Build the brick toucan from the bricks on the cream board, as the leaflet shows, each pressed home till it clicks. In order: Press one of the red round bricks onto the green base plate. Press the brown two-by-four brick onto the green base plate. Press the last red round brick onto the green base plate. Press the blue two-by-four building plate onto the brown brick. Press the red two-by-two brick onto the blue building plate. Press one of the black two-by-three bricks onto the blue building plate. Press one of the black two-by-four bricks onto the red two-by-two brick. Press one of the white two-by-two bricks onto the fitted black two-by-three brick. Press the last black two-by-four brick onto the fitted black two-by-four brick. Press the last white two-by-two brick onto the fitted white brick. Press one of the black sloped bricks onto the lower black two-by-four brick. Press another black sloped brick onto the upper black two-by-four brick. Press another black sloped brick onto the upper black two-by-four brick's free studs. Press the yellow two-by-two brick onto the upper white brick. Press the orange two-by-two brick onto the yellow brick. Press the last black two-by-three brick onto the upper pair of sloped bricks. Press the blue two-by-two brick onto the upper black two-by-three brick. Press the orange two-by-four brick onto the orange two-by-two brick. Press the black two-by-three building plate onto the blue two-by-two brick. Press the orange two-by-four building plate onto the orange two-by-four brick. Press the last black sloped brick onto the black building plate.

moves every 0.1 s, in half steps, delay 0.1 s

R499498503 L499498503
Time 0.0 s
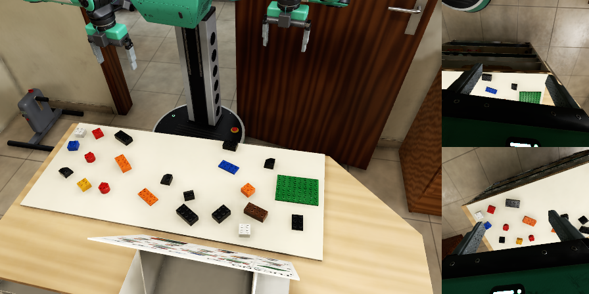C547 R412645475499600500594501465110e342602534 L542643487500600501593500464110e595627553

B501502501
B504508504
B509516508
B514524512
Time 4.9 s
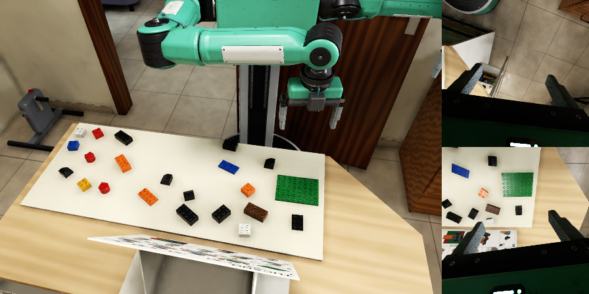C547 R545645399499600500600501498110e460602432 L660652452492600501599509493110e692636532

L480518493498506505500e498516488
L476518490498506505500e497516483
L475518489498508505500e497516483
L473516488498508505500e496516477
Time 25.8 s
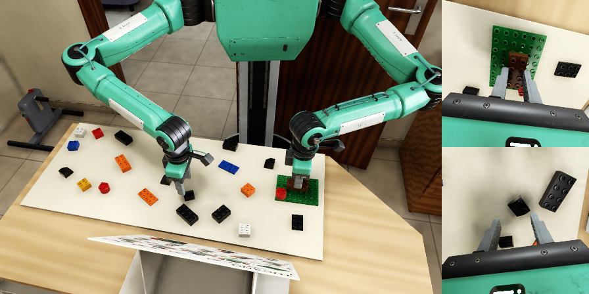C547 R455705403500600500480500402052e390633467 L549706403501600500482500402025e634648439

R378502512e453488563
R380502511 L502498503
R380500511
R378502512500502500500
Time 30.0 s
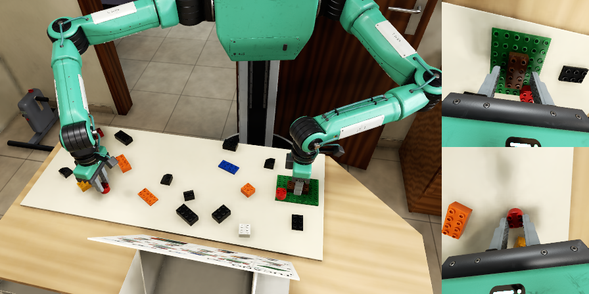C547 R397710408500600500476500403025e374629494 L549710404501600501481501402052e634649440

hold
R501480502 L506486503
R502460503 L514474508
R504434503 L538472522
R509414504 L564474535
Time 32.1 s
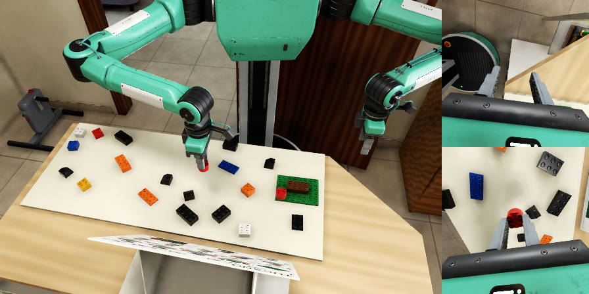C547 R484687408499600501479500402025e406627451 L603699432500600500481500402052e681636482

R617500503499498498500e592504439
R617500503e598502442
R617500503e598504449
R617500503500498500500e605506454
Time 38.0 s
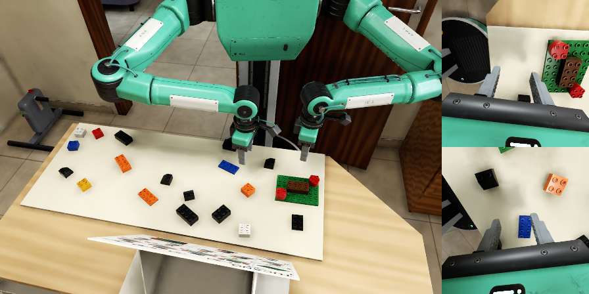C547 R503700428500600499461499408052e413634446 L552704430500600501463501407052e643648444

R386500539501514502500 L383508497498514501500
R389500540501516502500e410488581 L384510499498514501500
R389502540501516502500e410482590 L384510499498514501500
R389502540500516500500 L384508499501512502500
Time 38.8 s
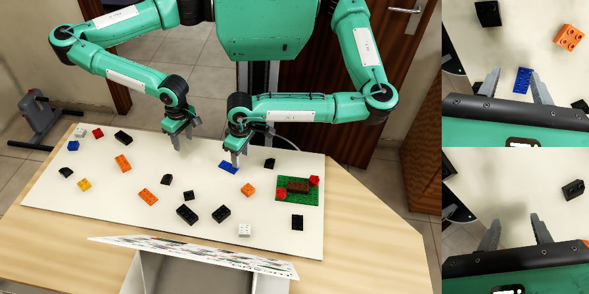C547 R453701444500600500441500420052e375629491 L502708428501600501447501415052e595652431

R391500539501516502500 L461502499
R392500540500514500500 L482500501
R392500540500514500500
R391500539499514503500
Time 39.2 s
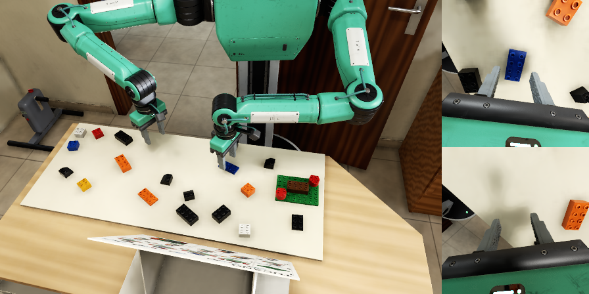C547 R428702453500600500432500427052e368625520 L496709427500600500446500416052e589652431

R389500540499514503500
R388500538500514500500
R389500540500514500500e507488590
R391502539501512502500e509492582
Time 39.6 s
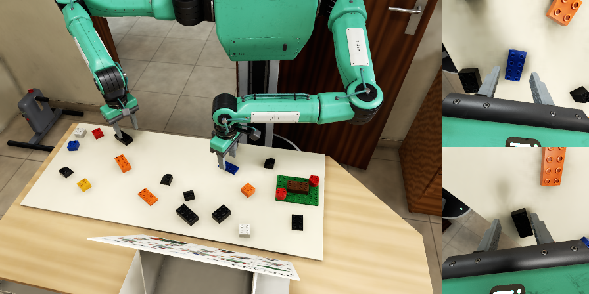C547 R403702462500600500424500435052e368621543 L496709427500600500446500416052e589652431

R393504538499510503500e512496567
R401506535500510500500
R415510532500508500500
R439512523499506503500
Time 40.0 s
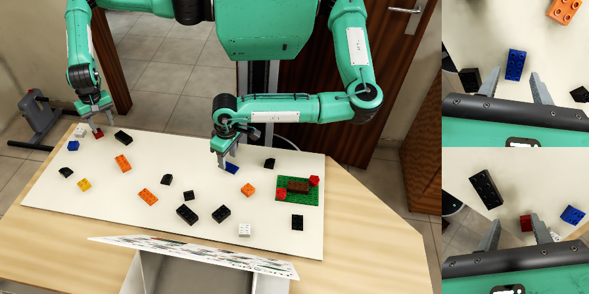C547 R381704469501600500420501440052e371619556 L496708428500600500446500416052e589652431

R462514514
R483508507500502500500
hold
hold
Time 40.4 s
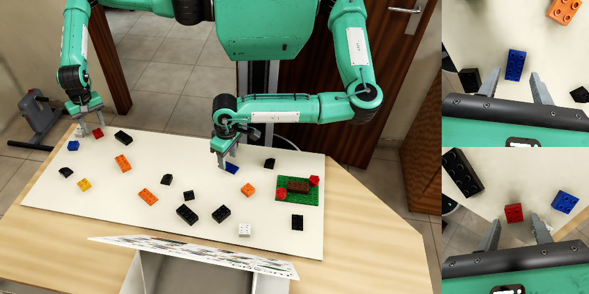C547 R376707471500600500419500442052e371618558 L496709427500600500446500416052e589652431

hold
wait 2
R505498502 L505498502
R507496501
hold
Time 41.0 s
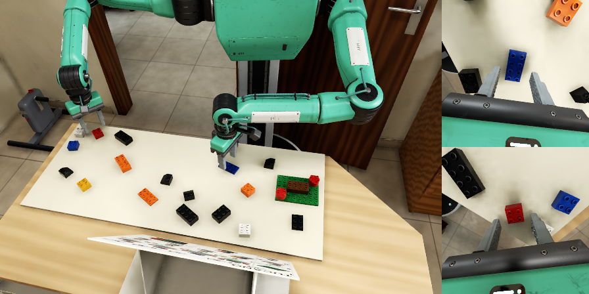C547 R376706471500600500419500442052e371618558 L497709427500600500446500416052e590652431

hold
hold
R503506501 L503510501500502500500
R503514501 L504520503
R502516499 L504524503
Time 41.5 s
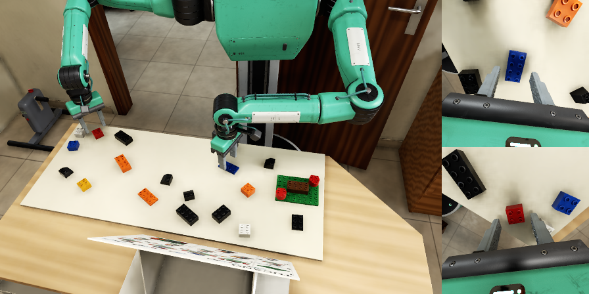C547 R377708471500600500419500442052e371618557 L497710427500600500445500416052e590653432

R502514499 L501520502
R503508501 L501512502
hold
hold
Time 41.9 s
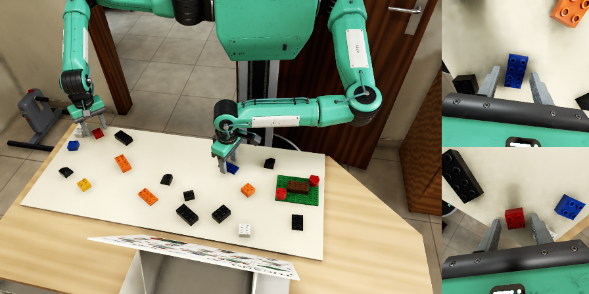C547 R377710470500600500419500442052e371618555 L497714427500600500445500416052e590655432

hold
R501498502500500500460 L503498501501502502460
R501498502500500500460 L503498501501502502460
R502496503501500502460 L501498502500500500460
R502496503499500503475 L502498503500500500473
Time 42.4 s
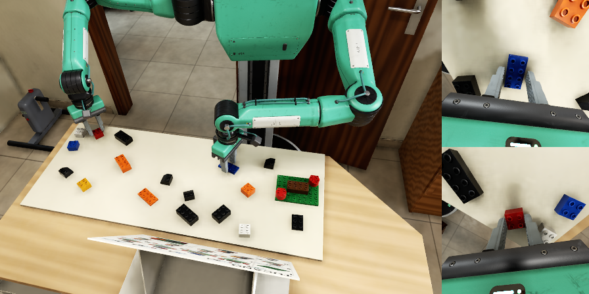C547 R377710470500600500419500442025e371618555 L497714427500600500445500417025e590655432

hold
R503498501
hold
hold
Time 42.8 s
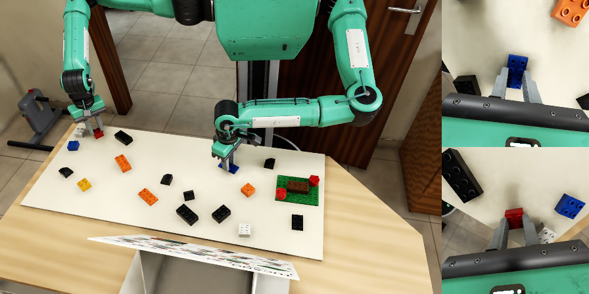C547 R377710470499600500419499442025e371618555 L497714428500600501445500417025e590655432

hold
L503484501
L510470497500498500500
L533460486500494500500
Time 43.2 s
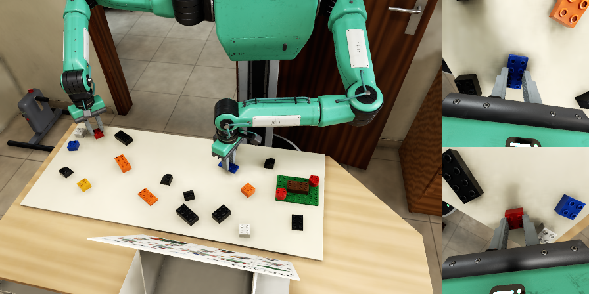C547 R377710470499600500419499442025e371618555 L498711427500600501445500416025e591654432

L558458476500488500500
R503496501500500500500 L582464465500482500500
L598474458500478500500
R501498502 L604484453500474500500
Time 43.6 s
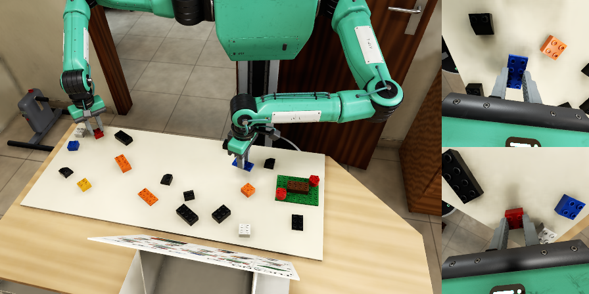C547 R377710470499600500419500442025e371618555 L514704420500600500456500410025e607650432

L604490453500474500500e586488514
L605494454502474499500e583486517
L602496454502476499500e576492521
L592500460500482500500e566496523
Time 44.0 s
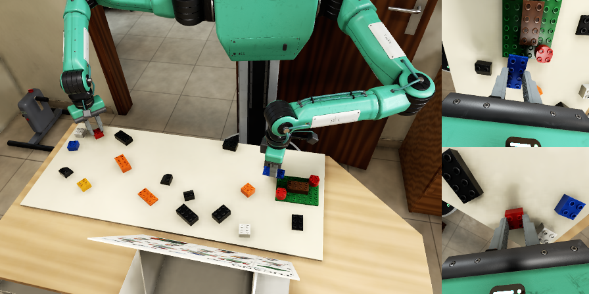C547 R377710470499600500419500442025e371619555 L537703409500600501475501403025e626648436

L580504466500486500500e552492519
L553510477e533498514
L528514489499498498500
L511510496
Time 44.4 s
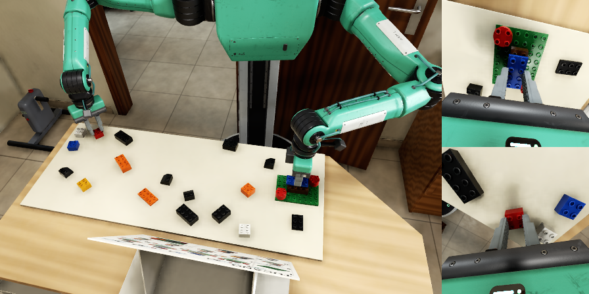C547 R377710470499600500419500442025e371619555 L550705403500600501481501402025e635648440

hold
L501500502
hold
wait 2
L502502503
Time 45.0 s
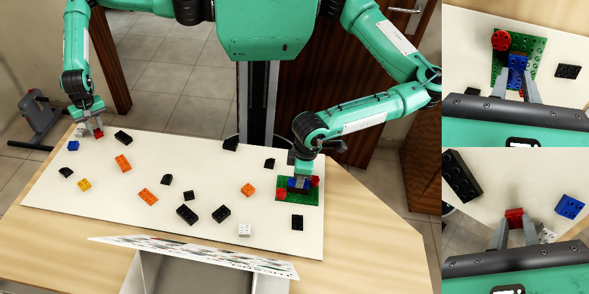C547 R377710470499600500419500442025e371619555 L550706403500600501481501402025e635648440

L504506503
L501506502
L497504499
L499502503
